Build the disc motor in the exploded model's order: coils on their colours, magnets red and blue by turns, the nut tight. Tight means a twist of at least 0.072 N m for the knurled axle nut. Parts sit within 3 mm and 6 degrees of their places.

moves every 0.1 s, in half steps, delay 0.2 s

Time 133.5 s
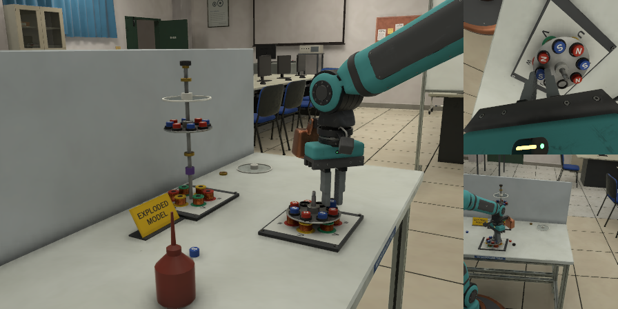C514 R551579460500600500403500475017

hold
hold
hold
R501500498500500500510
R501500498500500500509
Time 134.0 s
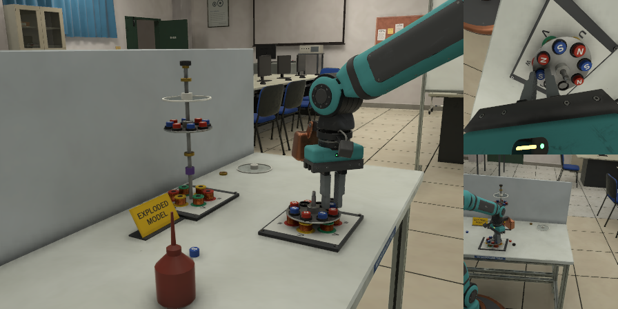C514 R551580460500600500403500475017

hold
hold
R503496499
R502486501
R501476503500504500500
R496472514500512500500
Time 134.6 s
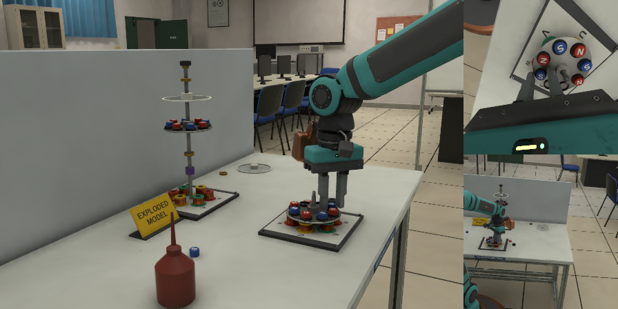C514 R551580460500600500403500475026

R493474526500524500500
R489482543500536500500
R487486553500544500500
R485490560500548500500
R484494561500550500500
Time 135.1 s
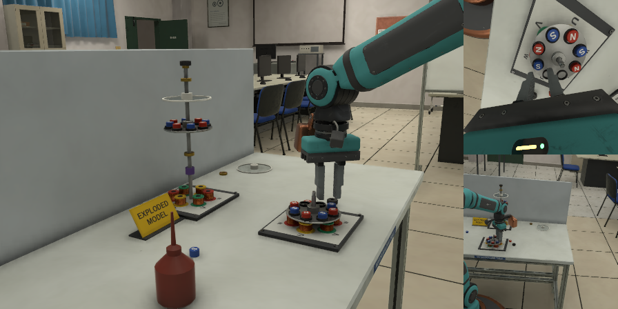C514 R549575466500600500400500492026

R483498563502552501500
R483504563502552501500
R483508563500552500500
R484516561500550500500
R486522555500544500500
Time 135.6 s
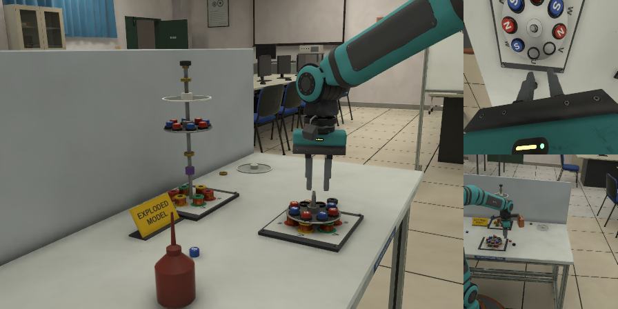C514 R546576478500600500404500527026

R490528546501538498500
R492530531501528498500
R494530520
R496520509502508501500
hold
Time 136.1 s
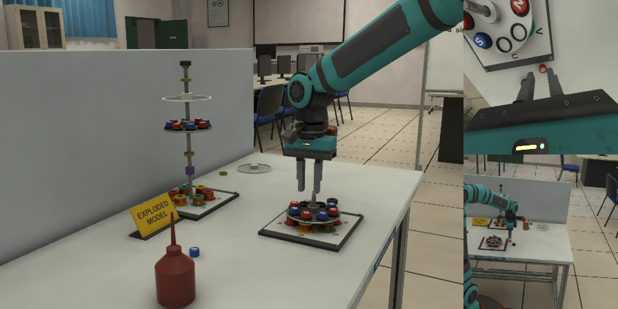C514 R544581487500600500413500550026

hold
R501500498
hold
hold
R501506498
R501516498
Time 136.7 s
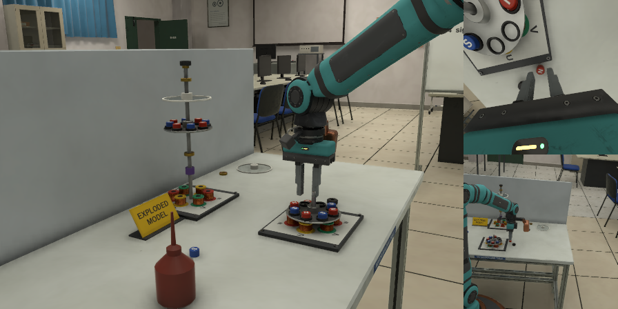C514 R543583488500600500414500551026

R501522498
R501524498
R501518498
R501512498
R501506498
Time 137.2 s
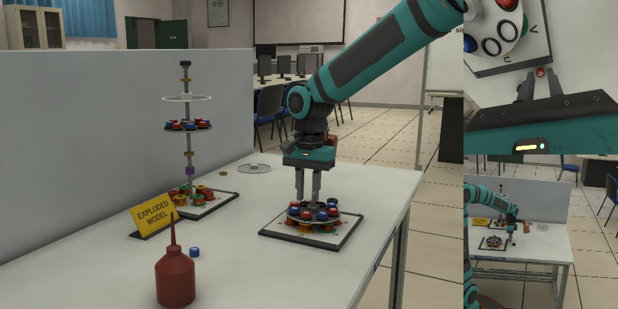C514 R544587488500600500414500551026

hold
hold
hold
R499498497500500500487
hold
hold
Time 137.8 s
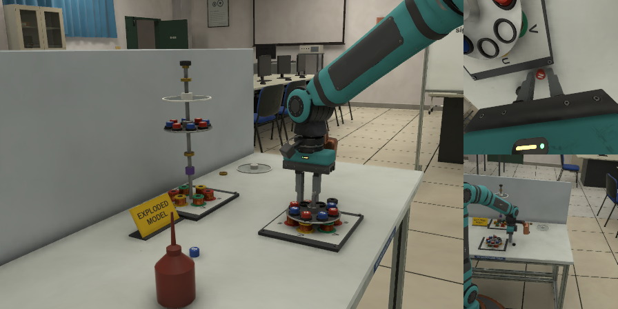C514 R544588488500600500414500551026

R501498498500500500493
R501496498
R501486498
R502476497500498500500
R503466492500490500500
R501462487500478500500
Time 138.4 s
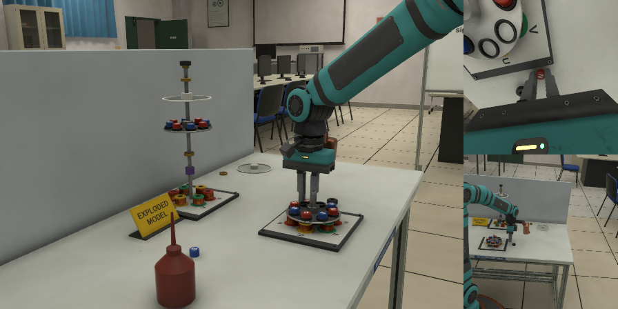C514 R544587488500600500414500551017

R501462479500468500500
R503464473500460500500
R504470472500454500500
R505474470500452500500
R505476470500452500500
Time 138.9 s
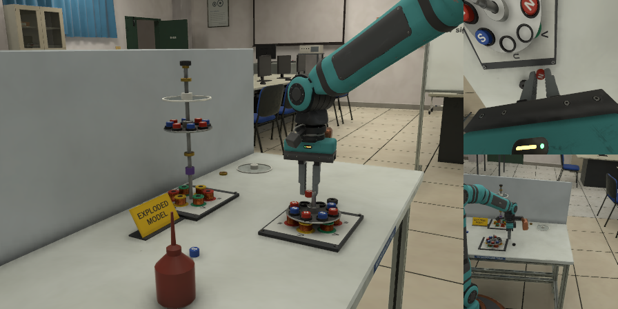C514 R544580484500600500405500532017

R505480470500452500500
R505482470500452500500
R505482470500452500500
R505484470500452500500
R505486470499452502500
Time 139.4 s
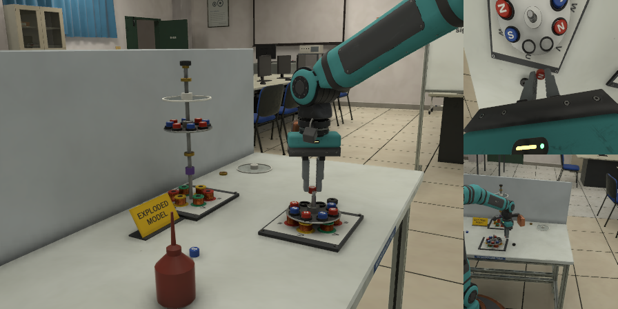C514 R545576478500600500400500499017

R505488470499452502500
R505490470499452502500
R505494470500450500500
R505496470500450500500
R504498472500452500500
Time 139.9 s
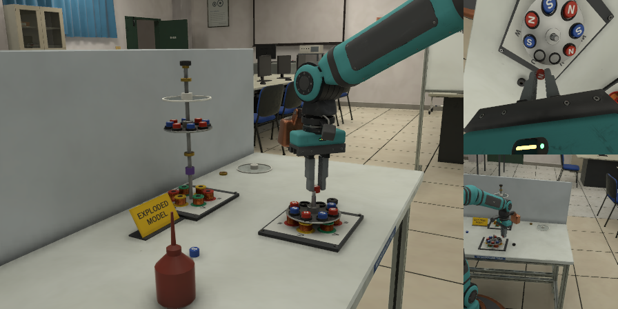C514 R546575473500600500406500466017

R504500472500456500500
R504504476500460500500
R504508479500466500500
R504512483500474500500
R503514488500482500500
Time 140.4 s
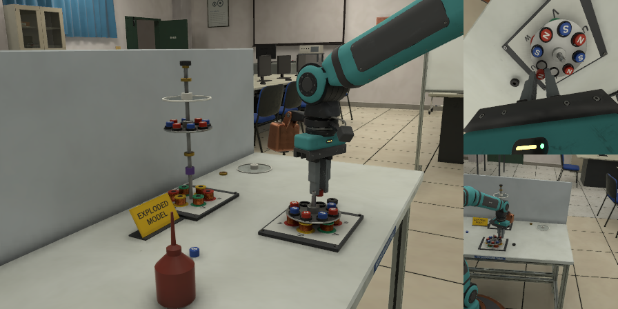C514 R546575468500600500421500439017

hold
hold
hold
hold
R500502500
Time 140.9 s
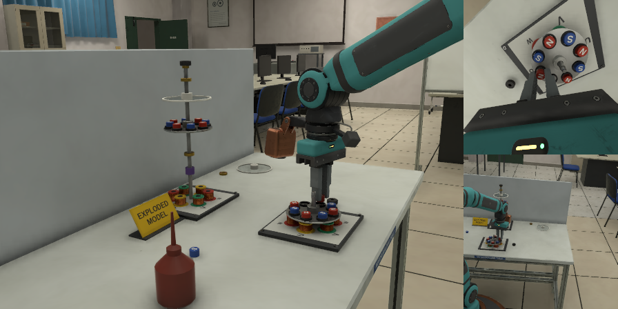C514 R546577466500600500426500433017

R500504500
R500508500
R501510498
R501510498
R501510498
hold
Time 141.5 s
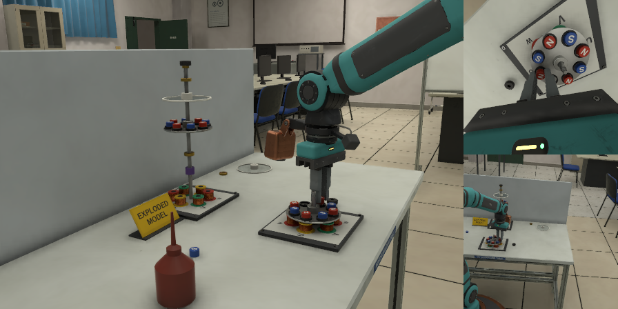C514 R546579467500600500426500433017

hold
hold
R501500498502500501510
R501500498500500500509
hold
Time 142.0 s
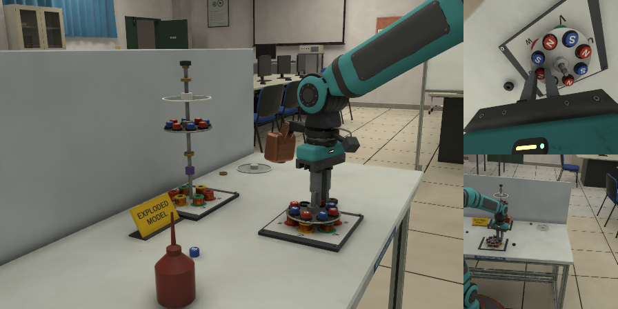C514 R546580467500600500426500433025

hold
R500496500
R501486498
R497474498502498501500
R480466494502494501500
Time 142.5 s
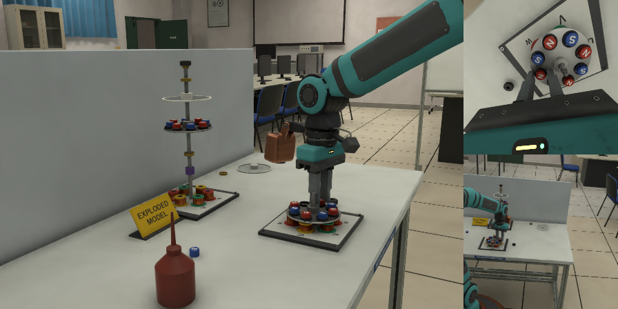C514 R546580467500600500426500433026

R457462489500486500500
R424466482500476500500
R399472473500468500500
R380482461500462500500
R373488453499460502500
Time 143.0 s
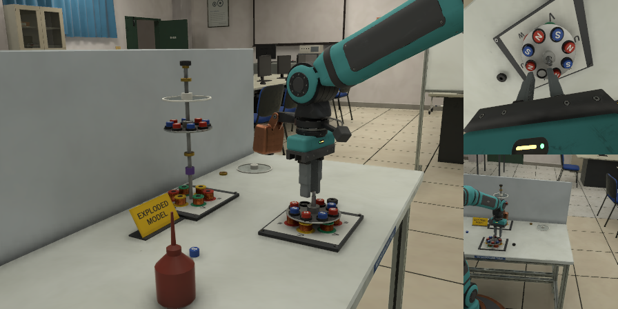C514 R536574464500600500433501425026

R372494444499458502500
R374500437499456502500
R376504430499456502500
R381508423499456502500
R387512417499456502500
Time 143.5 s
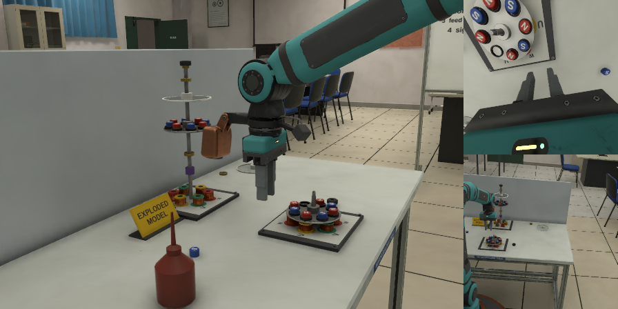C514 R511573454500600500457501410026

R391516411499456502500
R401522407499458502500
R409526408499462502500
R425530418499468502500
R442534431499474502500
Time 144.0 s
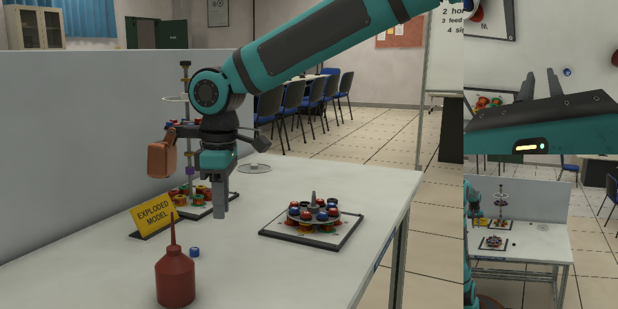C514 R490576437500600501485501401026

R460532451499482502500
R476528468499488502500
hold
hold
R499502497
